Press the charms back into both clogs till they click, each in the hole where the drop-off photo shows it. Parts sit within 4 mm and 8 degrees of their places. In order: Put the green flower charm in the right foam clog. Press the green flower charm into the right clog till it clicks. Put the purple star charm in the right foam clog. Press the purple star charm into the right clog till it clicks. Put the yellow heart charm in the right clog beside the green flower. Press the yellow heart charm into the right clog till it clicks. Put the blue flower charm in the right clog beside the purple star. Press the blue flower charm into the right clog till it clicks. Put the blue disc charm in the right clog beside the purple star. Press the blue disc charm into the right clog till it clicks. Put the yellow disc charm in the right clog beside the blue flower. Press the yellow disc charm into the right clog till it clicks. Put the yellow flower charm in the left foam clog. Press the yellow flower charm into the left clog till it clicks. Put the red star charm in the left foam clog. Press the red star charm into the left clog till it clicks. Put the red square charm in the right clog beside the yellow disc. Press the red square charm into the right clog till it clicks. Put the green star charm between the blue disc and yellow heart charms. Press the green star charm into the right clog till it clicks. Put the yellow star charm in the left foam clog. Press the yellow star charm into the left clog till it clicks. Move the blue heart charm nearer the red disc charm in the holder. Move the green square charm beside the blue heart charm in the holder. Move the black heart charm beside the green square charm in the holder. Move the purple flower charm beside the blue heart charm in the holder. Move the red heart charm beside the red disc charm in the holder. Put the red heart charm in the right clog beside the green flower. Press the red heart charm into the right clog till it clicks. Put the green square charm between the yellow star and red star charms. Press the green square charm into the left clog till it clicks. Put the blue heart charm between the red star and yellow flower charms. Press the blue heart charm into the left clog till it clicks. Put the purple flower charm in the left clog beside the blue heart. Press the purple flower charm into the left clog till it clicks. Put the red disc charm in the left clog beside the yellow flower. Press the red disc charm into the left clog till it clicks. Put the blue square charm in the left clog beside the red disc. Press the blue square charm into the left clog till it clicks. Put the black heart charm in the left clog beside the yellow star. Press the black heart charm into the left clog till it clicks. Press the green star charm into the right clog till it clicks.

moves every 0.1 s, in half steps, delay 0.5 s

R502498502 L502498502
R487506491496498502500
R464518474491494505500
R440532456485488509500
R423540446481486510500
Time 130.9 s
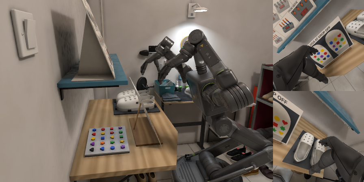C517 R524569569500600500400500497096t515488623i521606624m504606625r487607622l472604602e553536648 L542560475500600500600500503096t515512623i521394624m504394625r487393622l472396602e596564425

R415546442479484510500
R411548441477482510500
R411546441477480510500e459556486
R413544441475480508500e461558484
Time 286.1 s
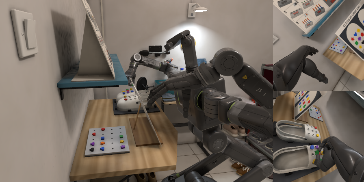C517 R488599594499600498455498411002t517533607i519557609m506544567r490541559l479540554e568576632 L526562393474596509591528470096t515512623i521394624m504394625r487393622l472396602e617572366

hold
R496520498502504499500
R494540494502506499500
R495540496
R499524498
R499514498
R499510498e503508501
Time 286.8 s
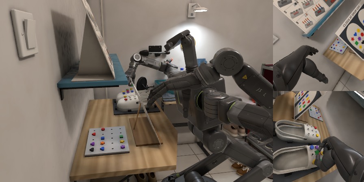C517 R488600594499600498454498411002t517533607i519557609m506544567r490541559l479540554e568576632 L526562393474596509591528470096t515512623i521394624m504394625r487393622l472396602e617572366

R499506498
hold
hold
R498504501t501501499i500496498
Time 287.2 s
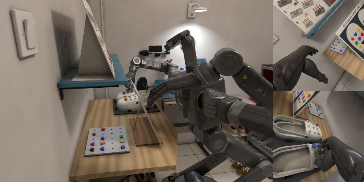C517 R487606594499600499452499412002t517533607i519557609m506544567r490541559l479540554e569575632 L525562393474596509591528470096t515512623i521394624m504394625r487393622l472396602e617572366

R498506501t500501500i500499500
Rt500499500i500501500
R499502498t499498500
R497488499497500499500t500497500i500502500
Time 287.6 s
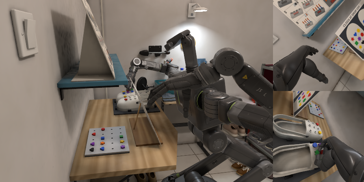C517 R487607594499600499452498412002t517533607i519557609m506544567r490541559l479540554e569576632 L526562393473596509591528470096t515512623i521394624m504394625r487393622l472396602e617572366

R498474497494500502500t500497501i500503500
R498472479493500504500t500494501i500507500m500500501r500500501l500500501
R499484465493500504500t500494500i499509499m500500504r500500502l500500502
R499496469t500497499m500500506
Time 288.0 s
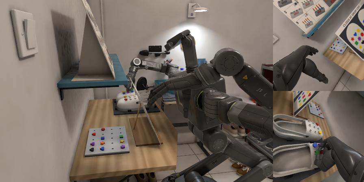C517 R487608594499600499452499412003t517533606i519558609m506544567r490541559l479540554e569576632 L526562393473596509591528470096t515512623i521394624m504394625r487393622l472396602e617572366

R497502485i499503499m500500505r500500502
R498506497t500501500m500500503r500500502l500500502
R500508500m500500502
R500512500r499500502
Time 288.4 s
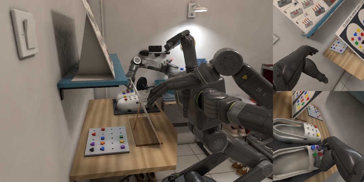C517 R487604590497600495452494412013t517526607i519565608m506544568r490541560l479540555e569576632 L526562393474596509591528470096t515512623i521394624m504394625r487393622l472396602e617572366

R500516500r499500502l500500502
R500528500r500500502
R500544500
R499544498r500499501l500499501
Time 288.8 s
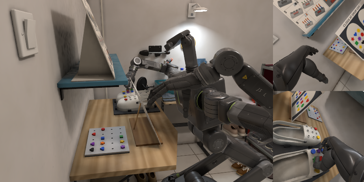C517 R487604588497600494452493412015t517526606i518568607m506544573r490541562l479540557e569576632 L525562393474596509591528470096t515512623i521394624m504394625r487393622l472396602e617572366

Rr500499501
Rt502496505l501499501
Rt503496506
R495536496t503495507
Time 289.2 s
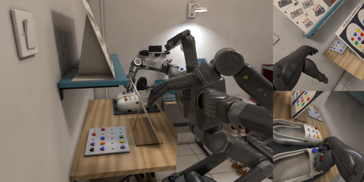C517 R487607589496600495452493413012t516528602i518568607m506544574r490541565l478540559e570576632 L526561393473596509591528470096t515512623i521394624m504394625r487393622l472396602e617571366

R495524496t503492509i500502500
R495502496t502491509i499502500
R495486489t502491509
R494474476494500502500t502493507
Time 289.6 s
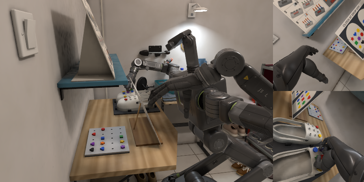C517 R488607589496600496451495413012t516529601i518568607m506544574r490540566l479539560e570576632 L526562393473596509591528470096t515512623i521394624m504394625r487393622l472396602e617572366

R489470450494504502500t501495504
R482470418492506503500t500501499
R477480396494506502500t499505496
R473490386493506504500
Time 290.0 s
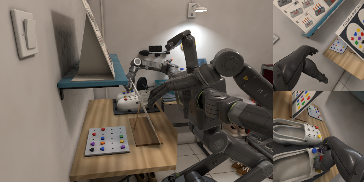C517 R486605587497600496452495412019t518523608i517569607m506544574r490540566l479539560e568576632 L525562393474596509591528470096t515512623i521394624m504394625r487393622l472396602e617572366

R473500386493502504500t499504497
R476508387492500505500
R477516388491496504500
R477524388491492504500
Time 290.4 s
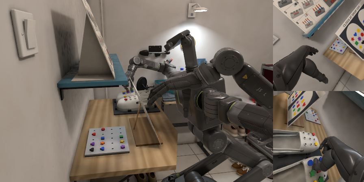C517 R483600573496600492449491414021t518521609i517570607m506544574r490540566l479539560e561576632 L526561393473596508591528470096t515512623i521394624m504394625r487393622l472396602e617572366

R475528392489484502500
R470532393490476499500e399512463
R465534403492470498500e402510457
R463530414493466497500
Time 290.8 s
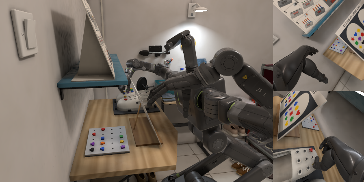C517 R478602550493599487450486415017t517525606i517570607m506544574r490540566l479539560e545576631 L525562393474596508591528470096t515512623i521394624m504394625r487393622l472396602e617572366

R464528428495464496500
R469524432497462495500
R473520434499460496500
R479516432503460498500
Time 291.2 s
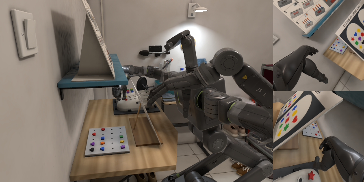C517 R473607531495598481460481410017t517525606i517570607m506544574r490540566l479539560e530578626 L525562393474596509591528470096t515512623i521394624m504394625r487393622l472396602e617572366

R484514432504462499500
R490512430506462501500
R498510427507462503500e440500415
R505512420506462506500
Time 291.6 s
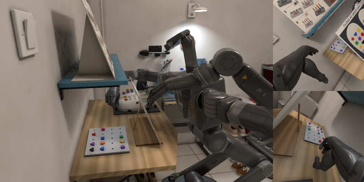C517 R466613514505598479487479403017t517525606i517570607m506544574r490540566l479539560e507583611 L525562393474596509591528470096t515512623i521394624m504394625r487393622l472396602e617571366

R512514416505462508500
R520516410502462511500
R530516404500462512500e466504405
R538514398500464514500e471498402
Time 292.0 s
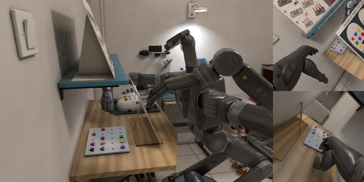C517 R464616499510598485514483402017t517525606i517570607m506544574r490540566l479539560e493585594 L525562393474596509591528470096t515512623i521394624m504394625r487393622l472396602e617571366

R545508397501466516500e476494398
R550506398501468516500e482492397
R550504405501470516500e490490401
R546502417500474514500e495490412
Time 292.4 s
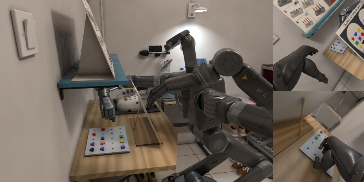C517 R467620481508599490541487409017t517525606i517570607m506544574r490540566l479539560e485586575 L525562393474596509591528470096t515512623i521394624m504394625r487393622l472396602e617572366

R538508437500480512500
R526516456501486509500
R515512476
R506506491499498503500
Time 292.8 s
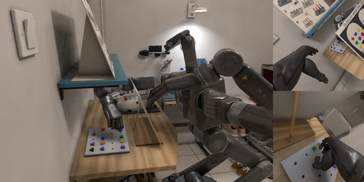C517 R476622460499600492561494421017t517525606i517570607m506544574r490540566l479539560e481584554 L525562393474596509591528470096t515512623i521394624m504394625r487393622l472396602e617571366

hold
hold
hold
hold
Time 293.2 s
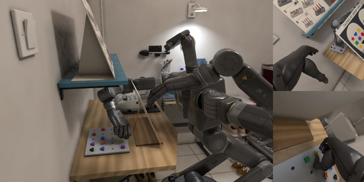C517 R481624450494600492570499428017t517525606i517570607m506544574r490540566l479539560e481584545 L525562393474596509591528470096t515512623i521394624m504394625r487393622l472396602e617572366

hold
R502498503
R503496505
hold
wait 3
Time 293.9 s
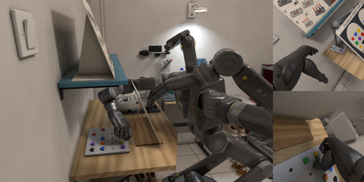C517 R481624450493599492570499428017t517525606i517570607m506544574r490540566l479539560e481584543 L525562393474596509591528470096t515512623i521394624m504394625r487393622l472396602e617572366

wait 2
R501516502t500503500i500495500
R503532501499498498500
R503532501t500503500
R501514502t500503500i500495500
R501504502
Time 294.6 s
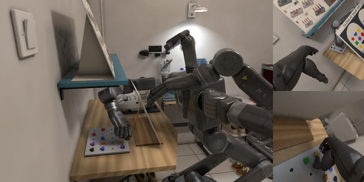C517 R482624450493599492570499428017t517525606i517570607m506544574r490540566l479539560e481584544 L525562393474596509591528470096t515512623i521394624m504394625r487393622l472396602e617572366

Rt500502500i500495500
Rt500503500i500495500
hold
Rt500503500i500495500
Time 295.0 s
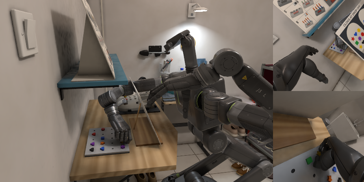C517 R482629450494599492570498429011t517528606i518564608m506544574r490540566l479539560e481588544 L525562393474596509591528470096t515512623i521394624m504394625r487393622l472396602e617572366

Ri500501500
Rt500501499i500498499m500500499l500500499
Rt500502498i500497498m500500497r500500497l500500497
Ri501495499
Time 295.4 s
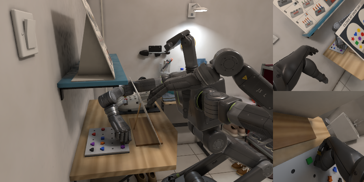C517 R482629450494599492570498429006t517531607i518560608m506544574r490540566l479539560e481588543 L525562393474596509591528470096t515512623i521394624m504394625r487393622l472396602e617572366

Ri501496499m500500497r500500497l501500497
Rt500502499m500500497r500500497l501501497
R501498504i500497499m500500497
R501492504m500500497r500501498l500501498
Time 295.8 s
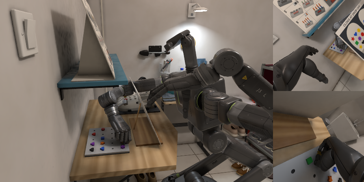C517 R482629450494599492570498429004t517532606i518560608m506544573r490540566l479539559e481588543 L525562393474596509591528470096t515512623i521394624m504394625r487393622l472396602e617572366

R501482504r500501498
R497468509497502499500t500501500
R490460521r500501500
R476462547497506495500m500500501e497486543
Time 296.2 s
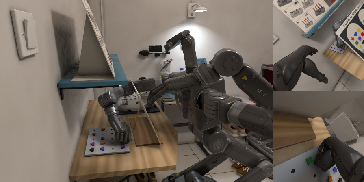C517 R482630450494599492570498429002t518534606i519558607m507544569r490540561l479540555e481588544 L525562393474596509591528470096t515512623i521394624m504394625r487393622l472396602e617572366

R462470570493510490500l500500501e500494565
R452478591492514488500e504504586
R453484600492516491500e509510594
R459482606494520494500e515504600
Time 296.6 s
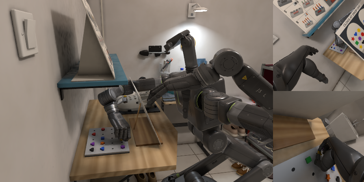C517 R481625452494599491570497428002t518534606i518558607m507544567r490541559l479540554e481586546 L525562393474596509591528470096t515512623i521394624m504394625r487393622l472396602e617572366

R468476607496522498500
R479470610496526501500
R489474610493530504500
R500478610490532507500e560496624
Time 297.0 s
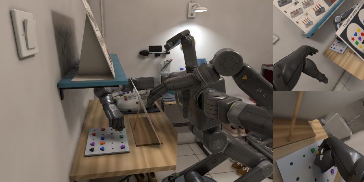C517 R472620468500599486563490423002t518534606i518558607m507544568r490542560l479540555e482586562 L525562393474596509591528470096t515512623i521394624m504394625r487393622l472396602e617572366

R511482608486534507500e575494625
R524482602486534507500
R530480600487534509500
R536474598489532509500
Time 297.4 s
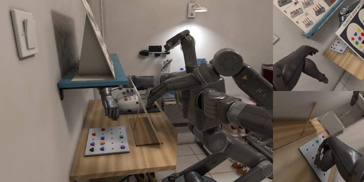C517 R467616486498599483550486415002t518534606i518558607m507544568r490542560l479540555e486586578 L525562393474596509591528470096t515512623i521394624m504394625r487393622l472396602e617572366

R538472602491532508500m500500499l500500499
R535470601494526506500r499500499
R535470604499522503500
R534468602506514498500
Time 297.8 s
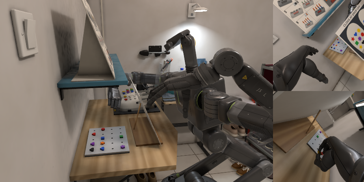C517 R469612507487596476530481407002t518534606i518558607m507544568r490542560l479540555e500585603 L525562393474596509591528470096t515512623i521394624m504394625r487393622l472396602e617571366

R536470598512506492500
R547470582517498489500
R557474561522492486500
R560480540523488485500
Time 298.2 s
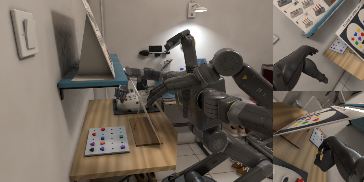C517 R477606530476594475510477403002t518534606i518558607m507544567r490542559l478540554e529580625 L525562393474596509591528470096t515512623i521394624m504394625r487393622l472396602e617571366

R555488521522486486500
R544496512517488489500
R530504506512492492500
R517504503507496496500
